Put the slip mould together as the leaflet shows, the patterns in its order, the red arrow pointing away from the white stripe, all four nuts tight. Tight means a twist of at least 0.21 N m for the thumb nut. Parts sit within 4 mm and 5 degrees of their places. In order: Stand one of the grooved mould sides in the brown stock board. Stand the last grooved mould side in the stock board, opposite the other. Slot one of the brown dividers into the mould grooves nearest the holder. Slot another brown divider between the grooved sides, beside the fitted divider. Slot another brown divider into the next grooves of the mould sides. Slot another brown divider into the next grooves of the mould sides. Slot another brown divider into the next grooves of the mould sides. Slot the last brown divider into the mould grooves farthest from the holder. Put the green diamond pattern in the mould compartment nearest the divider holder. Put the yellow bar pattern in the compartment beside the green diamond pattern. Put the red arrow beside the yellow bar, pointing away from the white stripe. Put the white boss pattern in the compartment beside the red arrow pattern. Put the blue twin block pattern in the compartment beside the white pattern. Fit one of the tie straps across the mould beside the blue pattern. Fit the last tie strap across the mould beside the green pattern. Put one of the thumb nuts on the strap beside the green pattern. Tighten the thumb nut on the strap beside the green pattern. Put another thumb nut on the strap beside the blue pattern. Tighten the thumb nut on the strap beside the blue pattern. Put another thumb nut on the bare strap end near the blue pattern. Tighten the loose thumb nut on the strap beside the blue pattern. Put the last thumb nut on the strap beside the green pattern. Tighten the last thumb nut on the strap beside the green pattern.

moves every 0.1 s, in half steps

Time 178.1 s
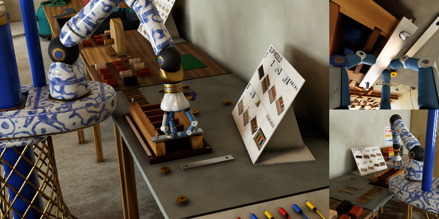C522 R500678636505599484529483406027t500474632i513514629m486513630e461563696

Ri499493498m501494498
R498500500t500508496i500494498m500494498
R500500500
R502502500t500507497
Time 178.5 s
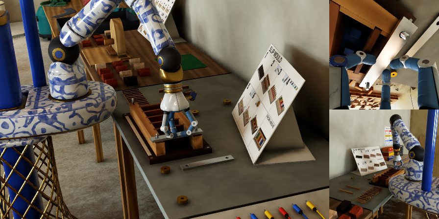C522 R500678636505599484529483406027t500474632i513514630m486513630e461563696

Ri501494499m499494499
hold
hold
R500498498510500504500t500503498i500497499m500497499
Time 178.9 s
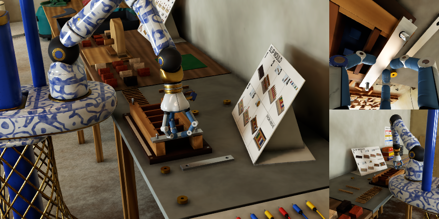C522 R500678636505599484529484406027t500474632i514514630m486513630e461563696

R501496496521500506500t500500499i500500499m500500499
R501492496523500506500t500499500
R500486498519500505500t500499500i501501500m499501500
R500480500t500498500i502502500m498502500
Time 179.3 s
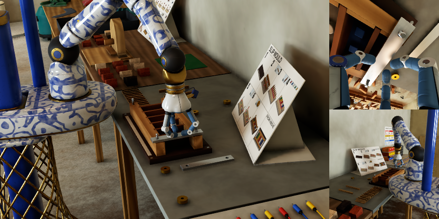C522 R500676636500600499529499404029t500473632i514514629m486514630e461566690

R500478500504500501500t500494500i509503502m491503502
R498484500t500496500i511502502m489502502
Ri509501502
Ri506500501m494500501
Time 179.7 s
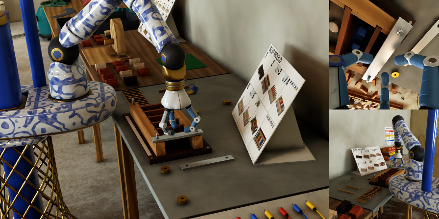C522 R500673635500600500529500404044t500468632i525516632m475516632e460564690

Ri503500501m497500501
R500494500t500498502i504501502m496501502
R502474500i503501502m497501502
R507454495i502501502e494490509
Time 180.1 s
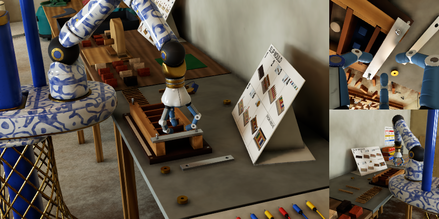C522 R500670635500600500529500404050t500467634i528517634m472517634e460564690

R531458473i501500501
R559476449
R581504428
R588528421
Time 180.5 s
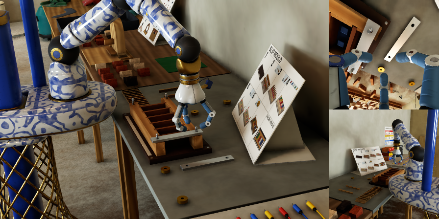C522 R513667624500600500529500404051t500466634i529517634m471517634e464571685

R574558433
R550576456500500498500
R526572478
R510554491
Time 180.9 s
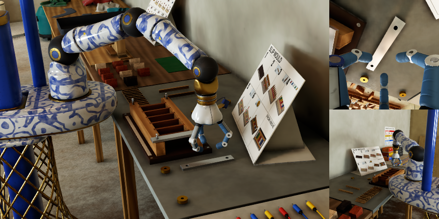C522 R522680616499600501529501404051t500466634i529517634m471517634e471591674

R502530498
hold
hold
hold
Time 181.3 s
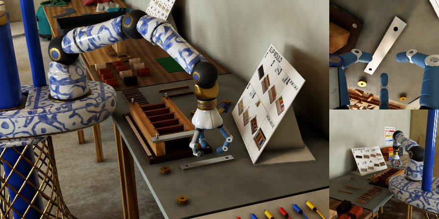C522 R522683616500600501529500404051t500466634i529517634m471517634e471593673

R498518500
R498536502
R498544502
R500540500
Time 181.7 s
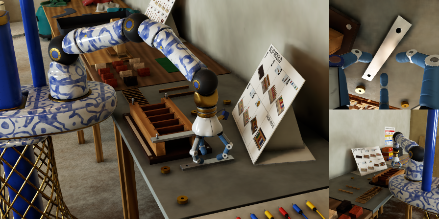C522 R522690616500600500529500404051t500466634i529517634m471517634e472596673

R498534500
R500528500
R500516500
hold
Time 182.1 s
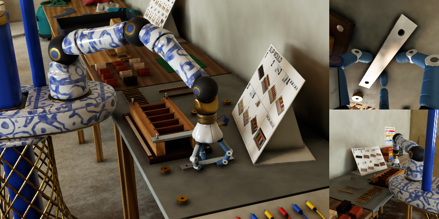C522 R522694616500600500529500404051t500467634i529517634m471516634e472599672

hold
Rt500506499i495497499m505497499
R500506502t500512499i490494499m510494499
Rt500503499i495498498m504498498
R500506502t500505497i491495495m509495495
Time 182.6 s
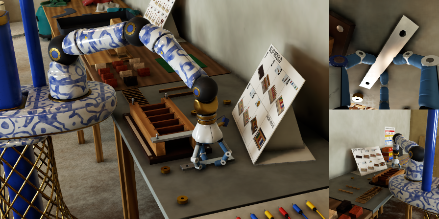C522 R522695616500600500529500404038t500473633i523514632m477514632e473599672

Rt500510494i486490490m514491490
R498504500t500512494i486490490m515490490
R498502500498502500500t500517492i486489491m514489491
Rt500518492i491488494m509488494
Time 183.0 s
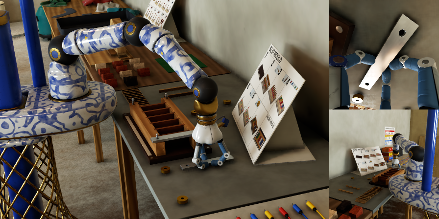C522 R522695616501600500528500404025t500473632i511513627m489513627e473599672

Rt500517492i494488495m505488495
R500504498t500516492i499488497m501488497
Rt500514493i502489498m498489498
Rt500512494i505490500m495490500
R500502500t500510495i509492502m491492502
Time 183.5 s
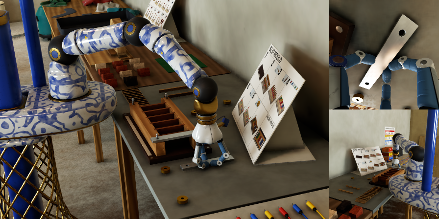C522 R522695616501600500528500404024t500473632i510512628m490512628e473599672

R500494500t500509496i509493502m491493502
R500482500t500516491i504489499m496489499
R500464500t500517491i488490489m512490489
R500448500i486489488m514489488
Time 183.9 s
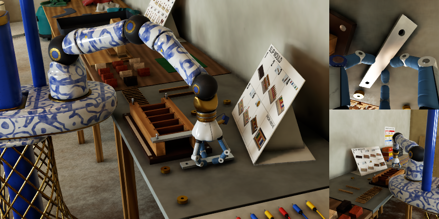C522 R522691616501600500528499404029t500473633i516512631m484512631e472597673

R500422500
R498400502t500516492i495490495m505490495
R494386513t500513494i502492500m498492500
R485388528t500511495i506494502m494493502
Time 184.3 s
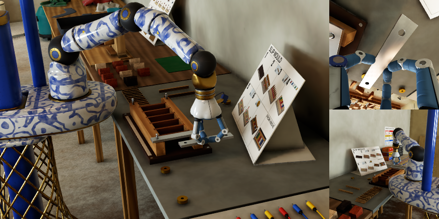C522 R521672617501600499528499404022t500473633i508512627m492512627e469586676

R472416558t500509496i509494503m491494503e478418559
R459452590t500506497i507497501m493497501e474412581
R451484610t500507496i503496499m497496499e467416586
R448502615t500512494i494492494m506492494e463428579
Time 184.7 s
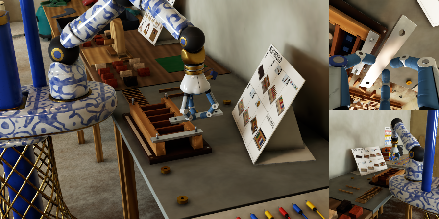C522 R514660633501600499528499404028t500473633i515513630m485513631e463567691

R446510617t500517490i488489489m512489489e459438574
R446512617t500514492i491490492m509490492e456444568
R446512617502502500500t500512494i496492496m504492496e453450561
R446512615t500510495i502494499m498494499
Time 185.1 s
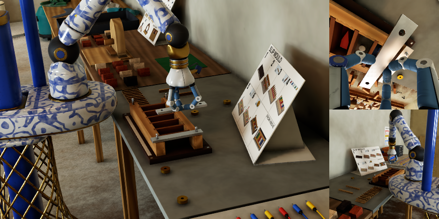C522 R503663657502600499528499404023t500473633i510513628m490513628e454555705

R446512617t500508497i504495501m496495501
R448512617t500507497i505496501m495496501
R448510615t500506497i505496501m495496501
R447510613i504497501m496497501
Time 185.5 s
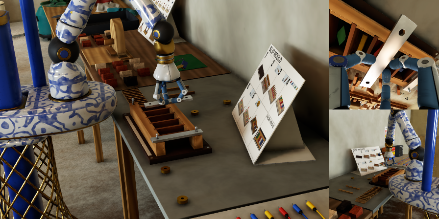C522 R494665679502600499527499404026t500473633i513513629m487513629e442547716

R446512615t500505497m496497500
R449512613502502502500t500506497m498496499
R452510606t500507497i500495498m500495498
R458508592t500508496i498494497m503494497
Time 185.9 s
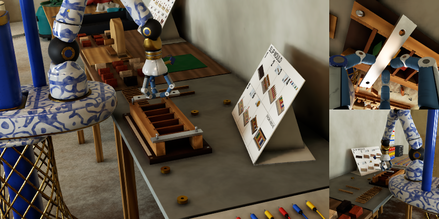C522 R481668705501600499526499404029t500473633i515513631m484513630e431542722

R468506568t500509496i497494497m504494497
R478504545i496494496
R490502523
hold
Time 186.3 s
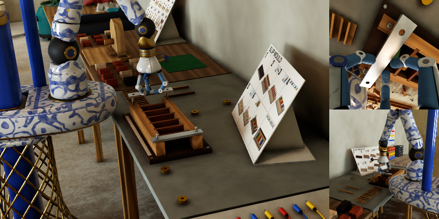C522 R477669716501600499526499404028t500473633i515513630m485513630e427541725

Ri497494497
Ri498494498
R498500502
R494504509494500499500i499495498m502495498
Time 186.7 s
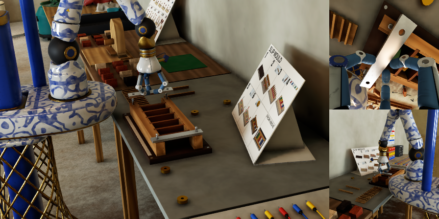C522 R476669717501600500526500404027t500473633i514513630m486513630e427541725

R493508517488498498500t500508496m501495498
R493514517488498498500
R496518512492500499500
R497518504
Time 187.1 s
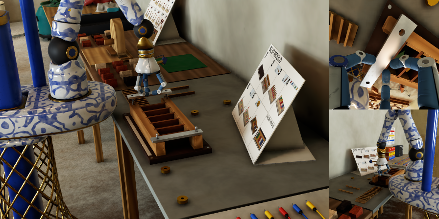C522 R475672719502600493527492404028t500473633i514513630m486513630e428543730

R500516500
R500510500
hold
hold
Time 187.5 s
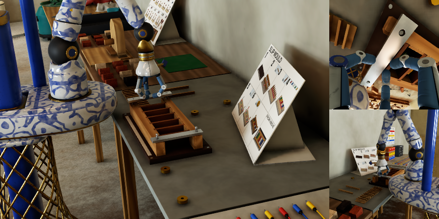C522 R475674720502600492527492404028t500473633i514513629m486513630e430544731

hold
R500508500
R500516500
R500520500
R500516498
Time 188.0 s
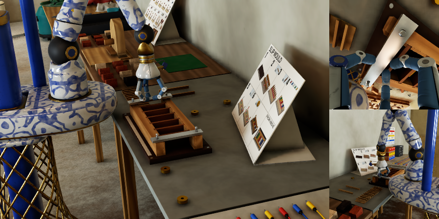C522 R475677720502600492527492404028t500473633i514513629m486513630e432545732

Ri500495499
Ri500494499m501494498
R500504500t500509496i498494498m503493497
Ri498493498
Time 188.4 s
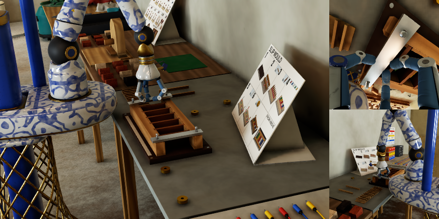C522 R475678720502600492527492404027t500474632i514513629m486513629e433545732

Rt500510496
R505500497
R509498495
R509498495
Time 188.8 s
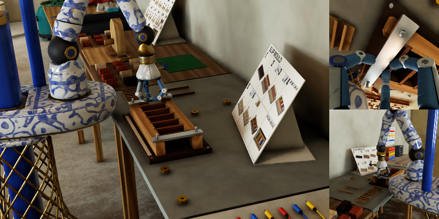C522 R476678719502600492527492404026t500473632i513512629m486513630e433545732

R507500497
R498500502500500498500t500509496i500495499m502494497
R489502504i501495499
R489502504m501494498
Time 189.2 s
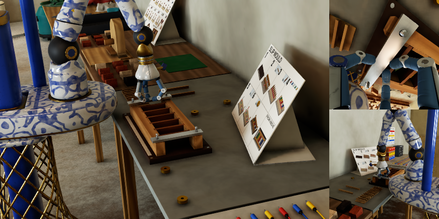C522 R475678720503600493527492404026t500473632i513513630m487513629e432545732

Ri500495498m500495498
R497498493t500507497m499494499
R498500488
Rm499495499
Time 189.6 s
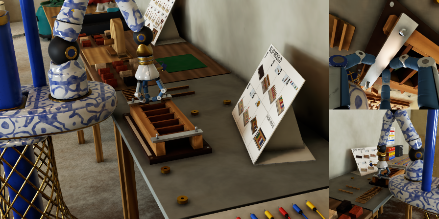C522 R475678719503600493527492404027t500473633i514512629m487512629e433545731

R499500494i500496499
R504500503
R506502511
R506502511
